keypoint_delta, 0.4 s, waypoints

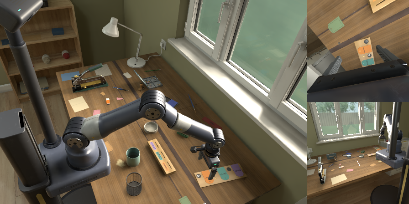R 315 1014 669, -1 100 -1, -27 0 96, 110. Base. Camera 1929, 4 66 75, 100 -5 0

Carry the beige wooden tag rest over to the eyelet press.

R500500500 B597504495
